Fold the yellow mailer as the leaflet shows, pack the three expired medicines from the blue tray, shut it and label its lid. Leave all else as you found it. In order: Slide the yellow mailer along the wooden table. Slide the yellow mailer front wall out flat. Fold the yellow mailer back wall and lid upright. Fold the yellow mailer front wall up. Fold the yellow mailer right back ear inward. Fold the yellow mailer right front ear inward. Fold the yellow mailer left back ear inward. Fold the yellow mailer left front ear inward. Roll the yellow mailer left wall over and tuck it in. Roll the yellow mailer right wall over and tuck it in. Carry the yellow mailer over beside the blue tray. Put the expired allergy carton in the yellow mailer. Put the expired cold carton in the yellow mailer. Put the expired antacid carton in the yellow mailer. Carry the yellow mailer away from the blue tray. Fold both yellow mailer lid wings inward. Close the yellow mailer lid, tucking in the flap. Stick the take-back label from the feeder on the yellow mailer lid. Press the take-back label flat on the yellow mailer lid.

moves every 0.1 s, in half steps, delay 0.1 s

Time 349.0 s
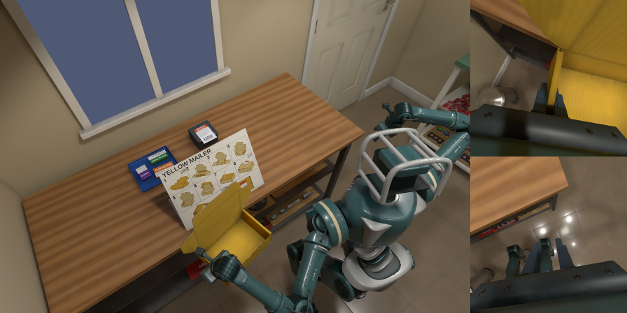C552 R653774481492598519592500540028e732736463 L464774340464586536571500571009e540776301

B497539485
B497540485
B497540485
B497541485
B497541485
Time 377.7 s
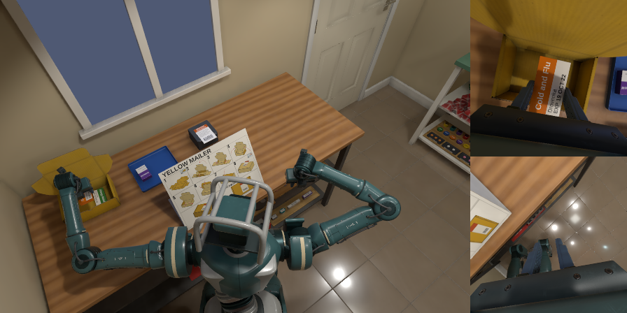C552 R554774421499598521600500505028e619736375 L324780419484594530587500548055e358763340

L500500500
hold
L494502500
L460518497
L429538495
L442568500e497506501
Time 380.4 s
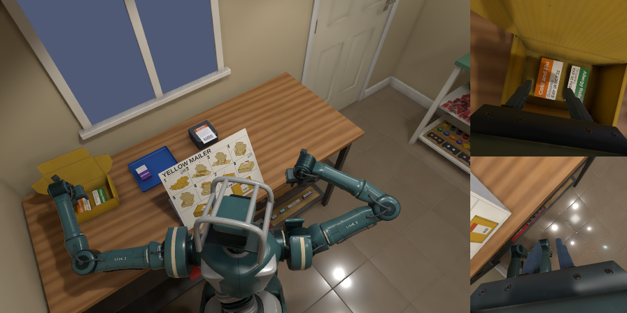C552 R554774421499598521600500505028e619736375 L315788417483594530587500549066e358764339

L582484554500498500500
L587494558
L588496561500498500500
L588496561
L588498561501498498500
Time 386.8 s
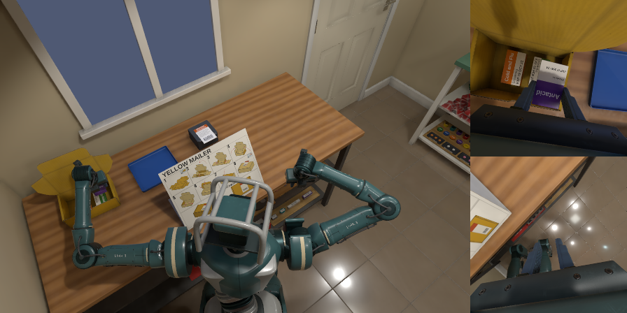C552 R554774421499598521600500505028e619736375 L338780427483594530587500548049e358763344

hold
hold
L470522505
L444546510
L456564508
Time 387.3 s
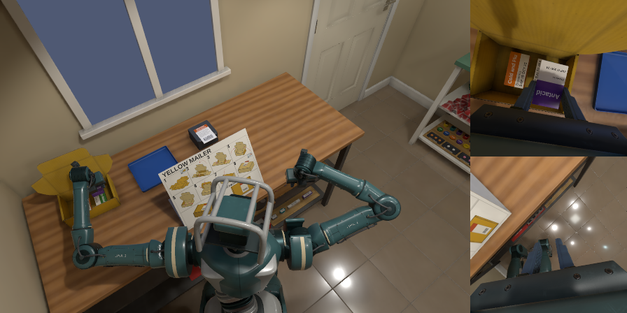C552 R554774421499598521600500505028e619736375 L333783428483594530587500549049e358763344

L483570504500500500500
L498558499
L501540498
L500528500
L502526501
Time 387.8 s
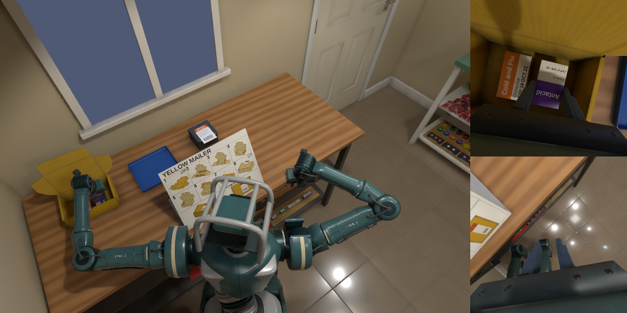C552 R554774421499598521600500505028e619736375 L329798428483594530587500549049e358764341

L500518500
L500508500
hold
hold
hold
L500500500500500500511
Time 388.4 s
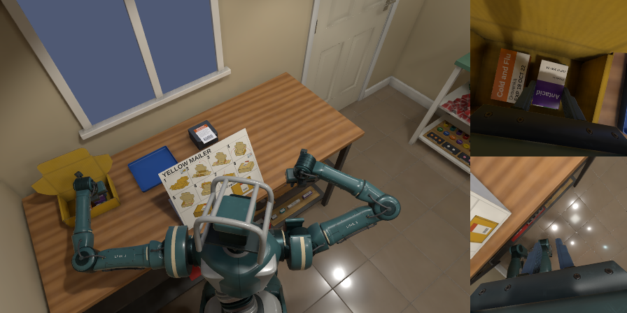C552 R554774421499598521600500505028e619736375 L329801429483594530587500549049e358764340

hold
hold
hold
L500486500
L500462500
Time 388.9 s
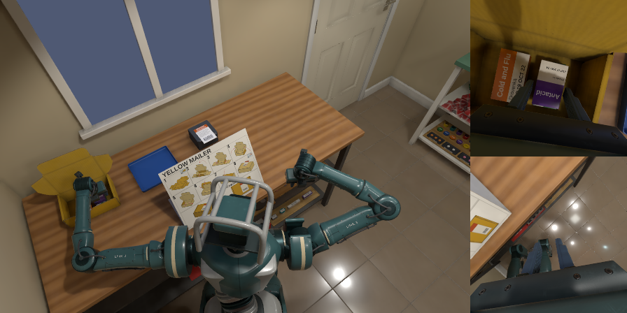C552 R554774421499598521600500505028e619736375 L329801428483594530587500549060e358764340

L503440493
L513428479
L497436471505500504496e499506487
Re502504501 L460458471514500508500e503512475
L428480476518500509496
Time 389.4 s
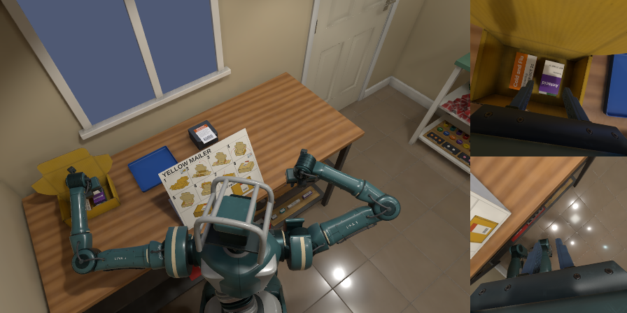C552 R554774421499598521600500505028e619737375 L328785424481593533587500549056e358764339

L415490477516500509496
L411496475510500506496
L411496475509500506495
L414498479509500506496
L417498482509500506500
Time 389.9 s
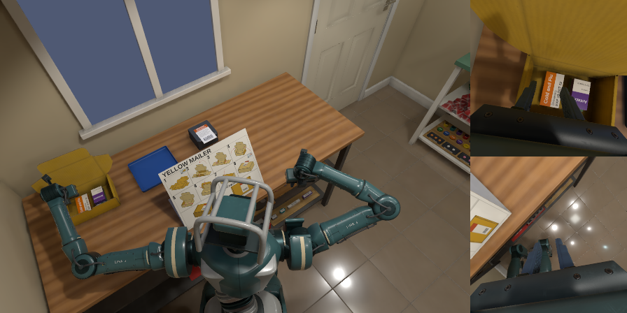C552 R554774421499598521600500505028e619737375 L305782417476586544587499549046e359765336

L436498487507500505500
L462500491
L484500498
hold
hold
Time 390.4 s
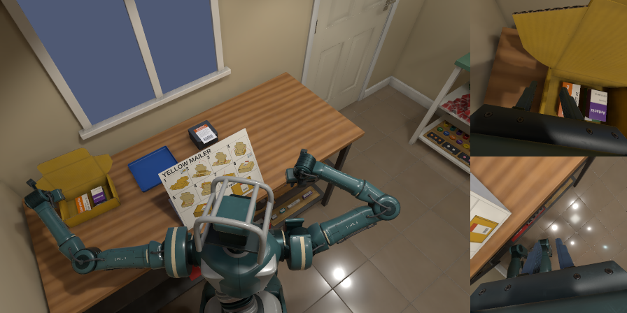C552 R554774421499598521600500505028e619737375 L293782415474584548587499549046e358764340

hold
L497534501
L495564502500498500491
L496566500
L499552502500500500486
Re499500502 L500546500e502510490
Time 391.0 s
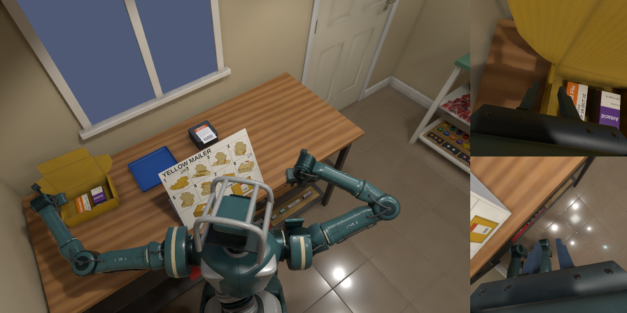C552 R554774421499598521600500505028e619737375 L292793415473584547587500550037e359765337

L502542501
L502526501
L501510498
hold
L500500500500500500472
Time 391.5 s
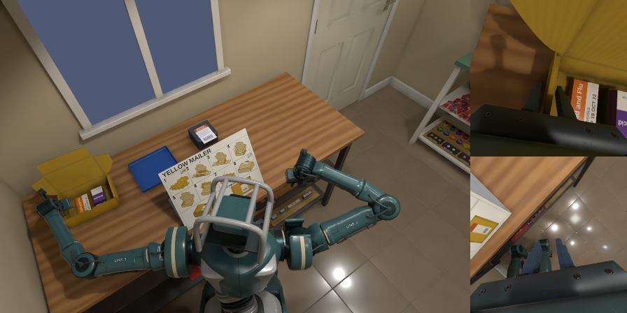C552 R554774421499598521600500505028e619737376 L292801415473584547587500550028e359766335

hold
hold
hold
hold
hold
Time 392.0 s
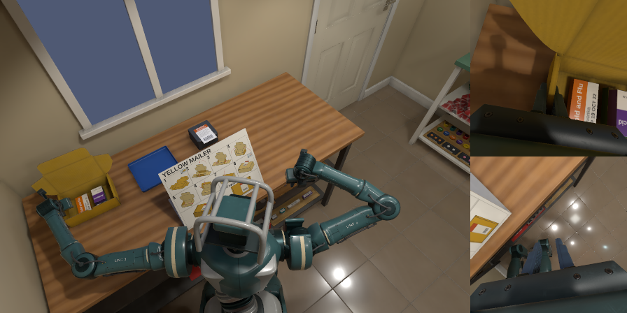C552 R554774421499598521600500505028e619737376 L292801415473584547587500550009e359766335

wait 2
L501460496499502502500
L504420489
L517412473500504500500
L527424455501506498500
L535440439
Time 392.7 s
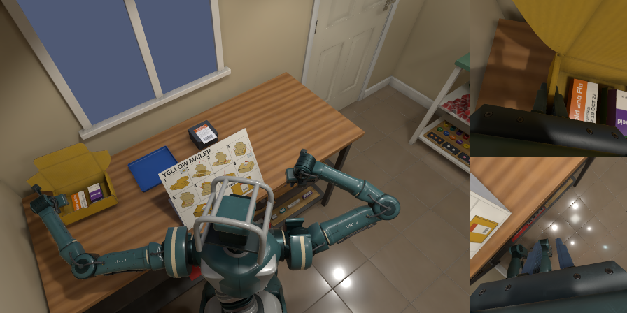C552 R554774421499598521600500505028e619737376 L294788413474584547588501547009e359765334

L543452431501504498500e514520449
L546462423501504498500
L546470422501504498500
L547476420501504498500
L549480420
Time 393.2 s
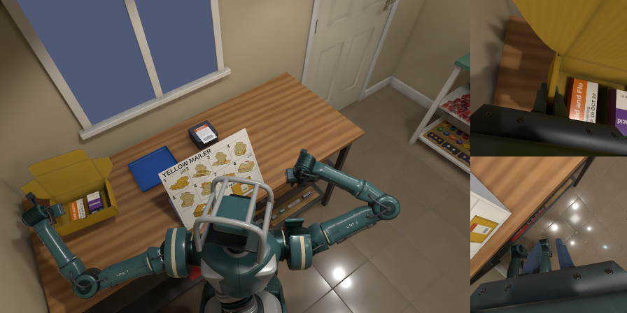C552 R554774421499598521600500505028e619737376 L304776393475584549590501543009e363770320

L550486419501502496500e530526445
L550490419501504496500e531524450
L550492419e543510435
L550492419499502497500e548502433
L550494419499502497500e546510445
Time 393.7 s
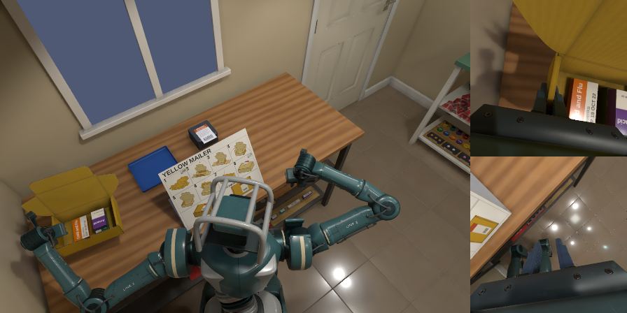C552 R554774421499598521600500505028e619737376 L317772371477583550591501541009e372775304

L547498424e540518458
L530500452501502498500
hold
hold
hold
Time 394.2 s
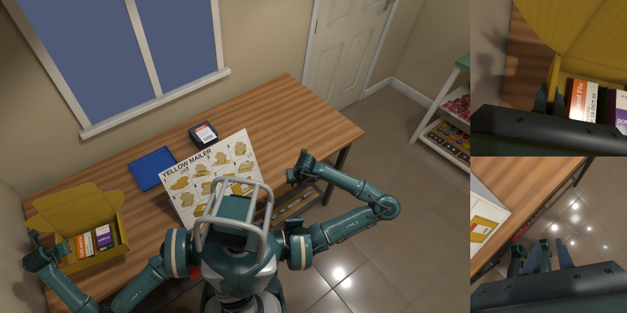C552 R554774421499598521600500505028e619737376 L326771356478584550592501539009e381778294

L502500501501500496500
B500499500
B500498501
B500496502
B501494503
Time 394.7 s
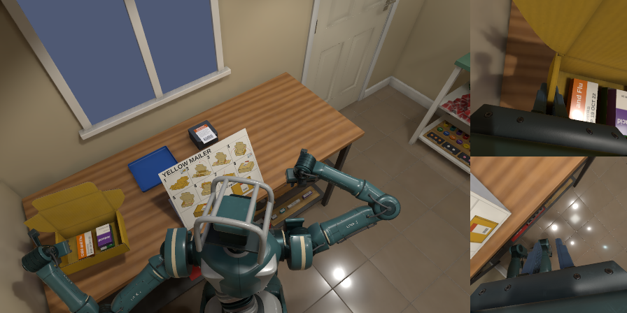C552 R554774421499598521600500505028e619737376 L326771356479584550592500539009e381777294

B501492504
B501491504
B501489505
B501487506
B501486506
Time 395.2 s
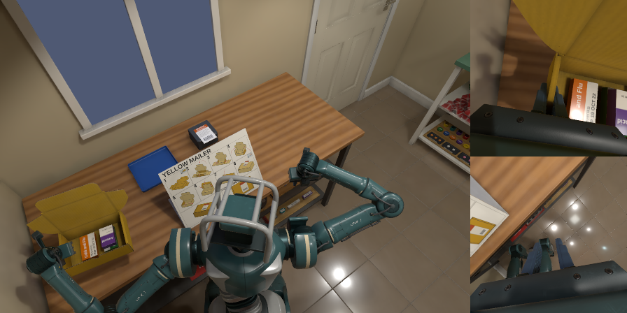C552 R557774423499598521600500507028e623737378 L331771354478584550591500541009e386777293

B501485507
B501483508
B502481509
B502480509
B502478510
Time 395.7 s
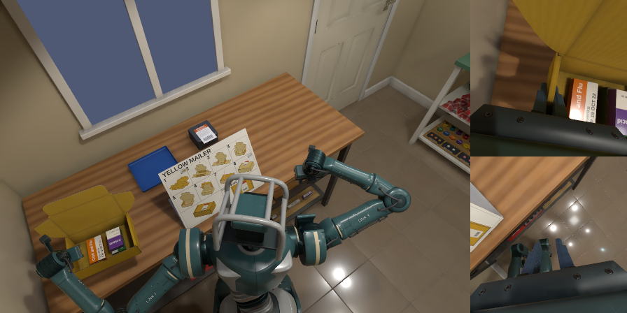C552 R563774425498598521600500509028e631737383 L338771351477584549590500543009e396777291

B502477511
B502476511
B502474511
B502473512
B503472513
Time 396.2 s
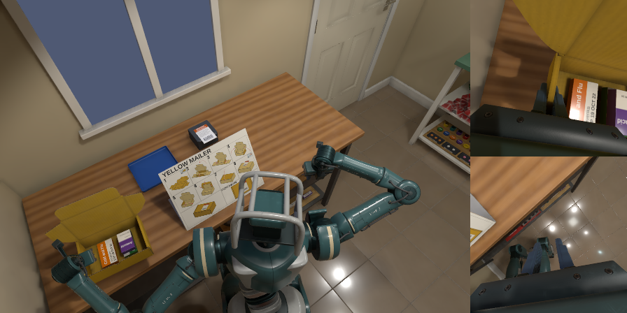C552 R573774431498598521599500514028e642737391 L351771346475584548588500547009e411778289

B503470514
B503469515
B503468515
B503468515
B503466515
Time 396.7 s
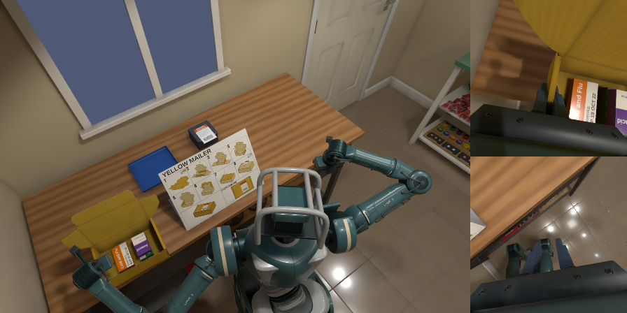C552 R584774437496598520598500519028e655737401 L368771341472584547586500552009e430778288

B503465516
B503464516
B503464517
B504463517
B504463517
